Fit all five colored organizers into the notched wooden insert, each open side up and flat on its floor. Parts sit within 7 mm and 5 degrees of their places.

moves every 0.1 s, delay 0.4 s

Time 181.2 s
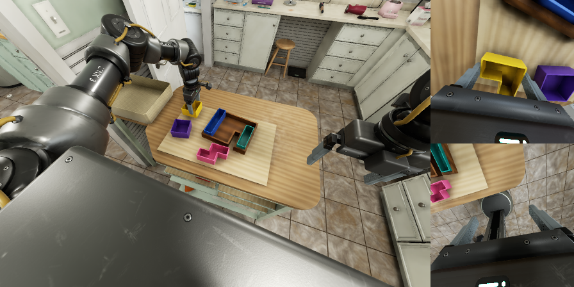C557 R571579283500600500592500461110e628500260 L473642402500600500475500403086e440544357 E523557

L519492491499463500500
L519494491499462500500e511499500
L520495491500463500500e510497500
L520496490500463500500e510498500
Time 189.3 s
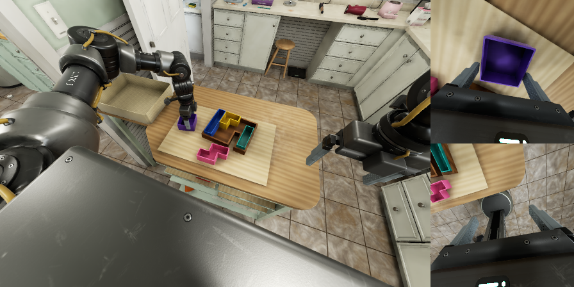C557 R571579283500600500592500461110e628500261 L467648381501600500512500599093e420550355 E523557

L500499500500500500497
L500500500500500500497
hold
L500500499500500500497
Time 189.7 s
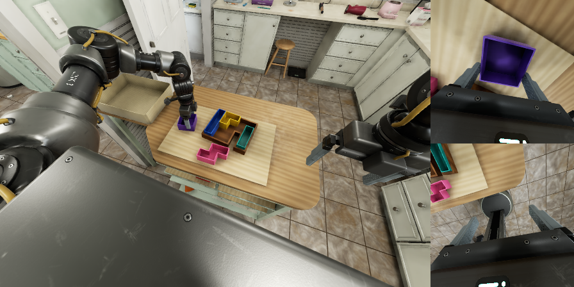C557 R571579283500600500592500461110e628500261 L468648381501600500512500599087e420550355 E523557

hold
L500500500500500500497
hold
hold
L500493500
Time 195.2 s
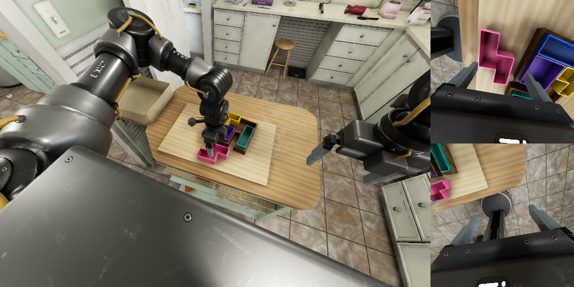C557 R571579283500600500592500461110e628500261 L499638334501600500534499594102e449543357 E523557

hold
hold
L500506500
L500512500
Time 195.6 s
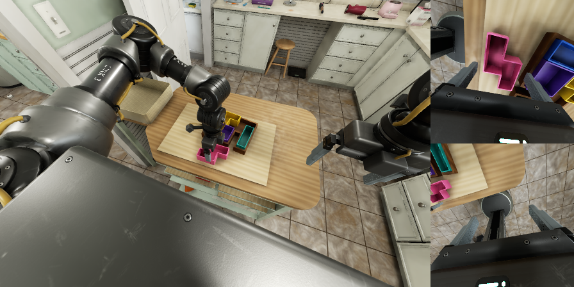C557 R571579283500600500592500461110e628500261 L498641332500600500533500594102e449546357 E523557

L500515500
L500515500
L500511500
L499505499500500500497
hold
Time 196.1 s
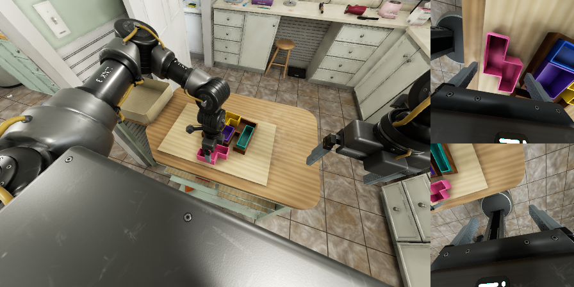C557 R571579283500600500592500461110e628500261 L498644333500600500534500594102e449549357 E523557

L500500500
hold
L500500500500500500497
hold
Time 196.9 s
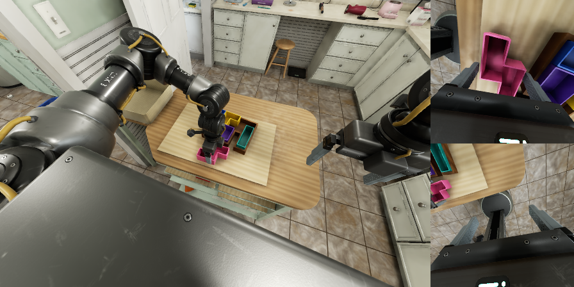C557 R571579283500600500592500461110e628500261 L498648332500600500533500594096e449552357 E523557

L500500500500500500497
hold
L500500500500500500497
hold
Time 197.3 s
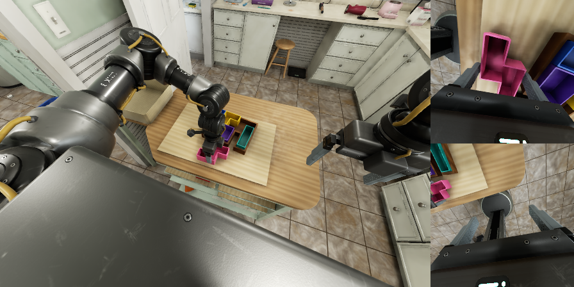C557 R571579283500600500592500461110e628500261 L498648333500600500534500594090e449552357 E523557

L500499500500500500497
L500492500e502491500
L500483500e500483500
L502468502500500500497
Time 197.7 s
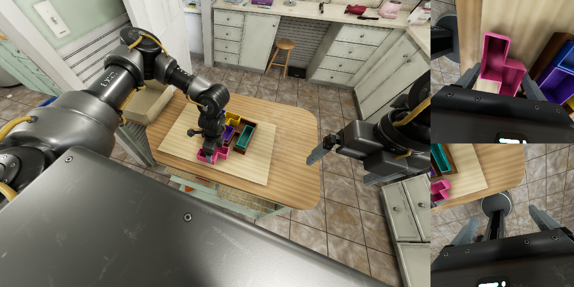C557 R571579283500600500592500461110e628500261 L498648333500600500534500594086e449552357 E523557

L507458508500501500500
L520467522500502500500
L534483537500503500500
L541494545500504501500e529495496
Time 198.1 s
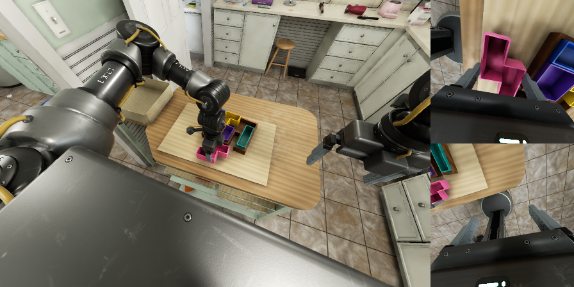C557 R571579283500600500592500461110e628500261 L498640333500600500533500594086e449545357 E523557

L543499547500505501500e536496494
L543500547500505500500e539498492
L542500547501504499500
L538501542501504499500
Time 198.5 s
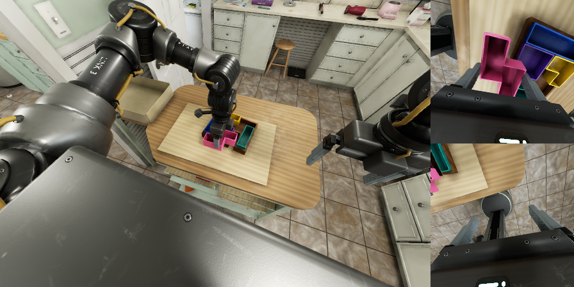C557 R571579283500600500592500461110e628500261 L511631347500600500537500593086e456538356 E523557

L532503536501504500500
L523505526
L513507515501501500500
L505505506
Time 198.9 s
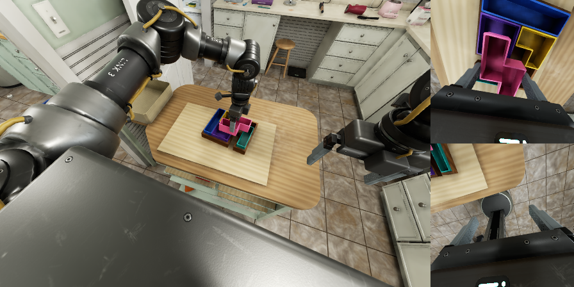C557 R571578283500600500592500461110e628499260 L528631366500600499543501590086e473538352 E523557

hold
L499500500501500499500
L500500500
hold
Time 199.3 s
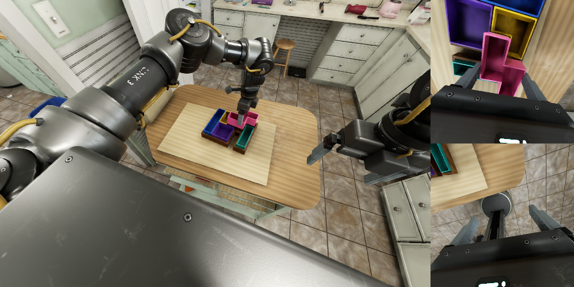C557 R571579283500600500592500461110e628499260 L535633373500600499546501589086e483541348 E523557

hold
hold
L500501499
L500503499
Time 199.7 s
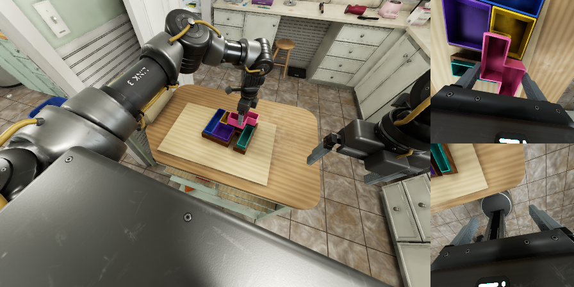C557 R571579283500600500592500461110e628499260 L535633373501600500546500589086e483541348 E523557

L501509500
L500513500
L500516500
L500516500
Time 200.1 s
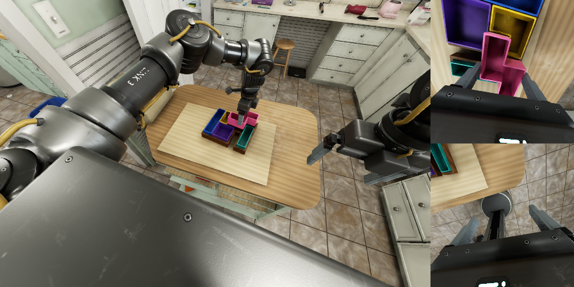C557 R571579283500600500592500461110e628499260 L535633373501600500546500589086e483542348 E523557

L500517500
L500517500
L500513500
L500508499
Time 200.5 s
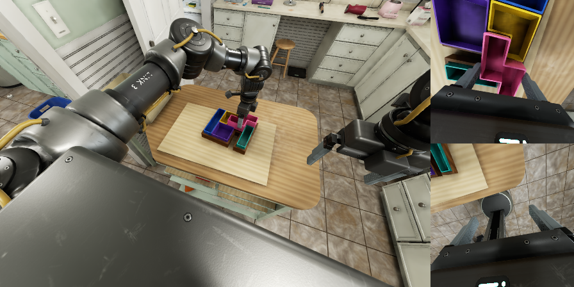C557 R571579283500600500592500461110e628499260 L535640373500600500546500589086e484546348 E523557

L500503500
L500501500
hold
hold
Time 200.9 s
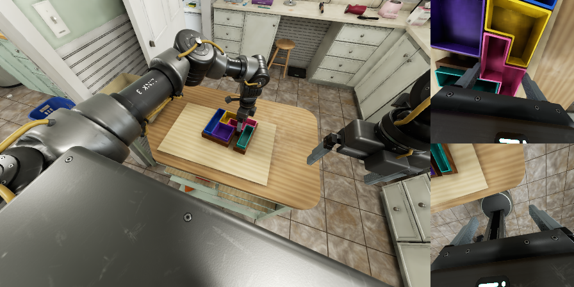C557 R571579283500600500592500461110e628499260 L535646373500600500546500589086e485550347 E523557

L500500500500500500508
hold
hold
hold
L500499500
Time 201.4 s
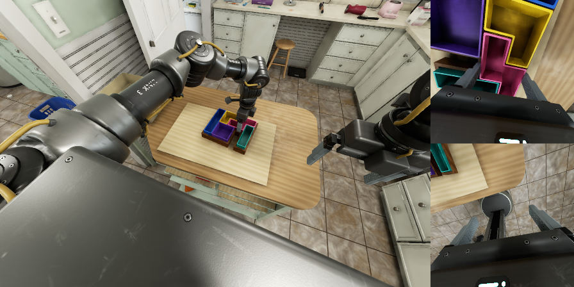C557 R571579283500600500592500461110e628499260 L535646373500600500546500589088e485551347 E523557

L500494500
L500485500
L500471500
L498460498e493469502
L494453493
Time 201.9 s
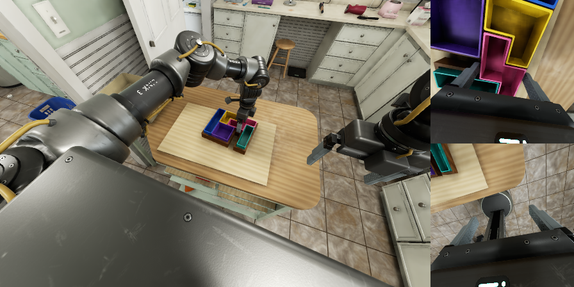C557 R571579283500600500592500461110e628499260 L535645373500600500546500589094e485550347 E523557

L488452486
L484459482e477466504
L483467481499500500516e478468502
L487478484e484476500
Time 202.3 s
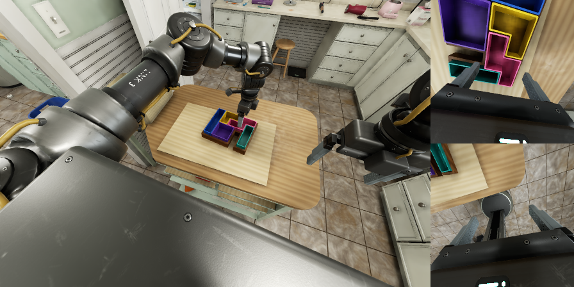C557 R571579283500600500592500461110e628500260 L534629372501600501546499589094e481538349 E523557

L492487490
L496495496
L499499499
hold
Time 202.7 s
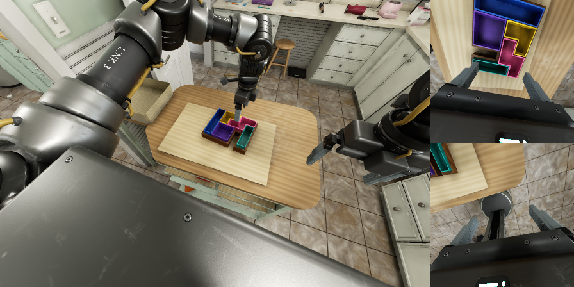C557 R571579283500600500592500461110e628500261 L528615365501600500546499589110e472525350 E523557

hold
L500500499
hold
hold
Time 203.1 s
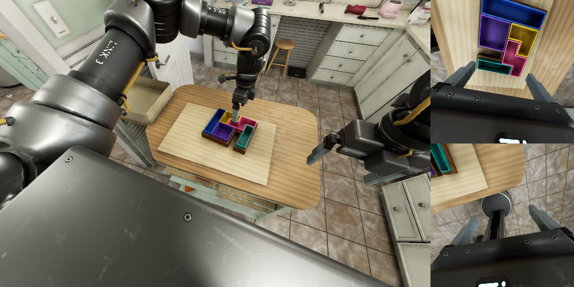C557 R571579283500600500592500461110e628500260 L527614364501600500545500589110e470524350 E523557

hold
hold
hold
hold
hold
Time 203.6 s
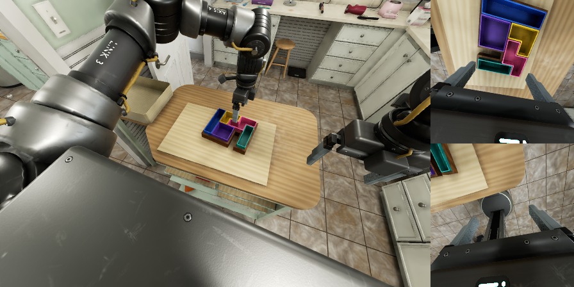C557 R571579283500600500592500461110e628500261 L527614364501600500546500589110e470524350 E523557

hold
hold
hold
hold
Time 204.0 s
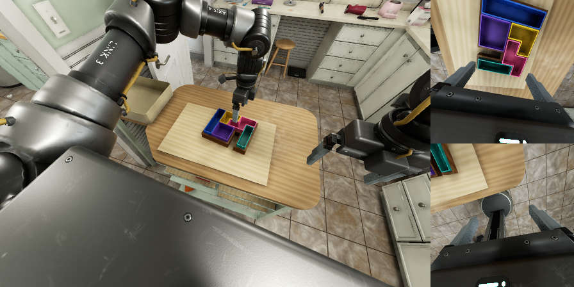C557 R571579283500600500592500461110e628500260 L527614364501600500546500589110e470524350 E523557

hold
hold
hold
hold
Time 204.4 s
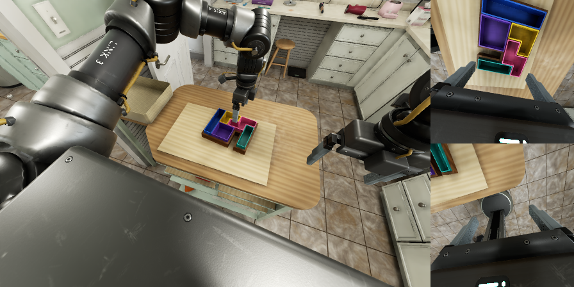C557 R571579283500600500592500461110e628500260 L527614364501600500546500589110e470524350 E523557

done
